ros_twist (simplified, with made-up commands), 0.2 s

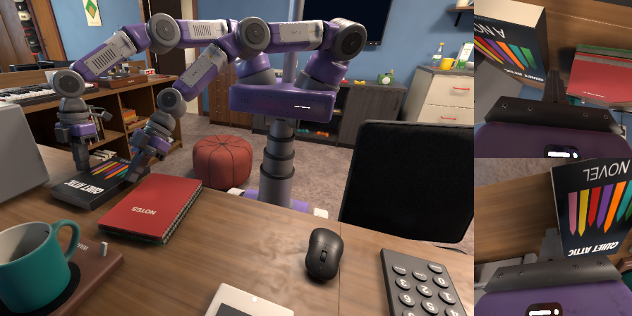R 593 -441 35, 15 6 -99, -1 100 6, 0. L 588 -268 38, 65 -20 -73, 13 98 -15, 0. Camera 968 182 364, -83 -33 -45, -38 92 2

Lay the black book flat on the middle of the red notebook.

right_twist: {linear: {x: 0.001, y: 0.018, z: -0.044}, angular: {x: 0.00, y: 0.00, z: 0.00}}
right_gripper: {position: 0.000}
left_twist: {linear: {x: 0.000, y: -0.018, z: -0.044}, angular: {x: 0.00, y: 0.00, z: 0.00}}
left_gripper: {position: 0.000}
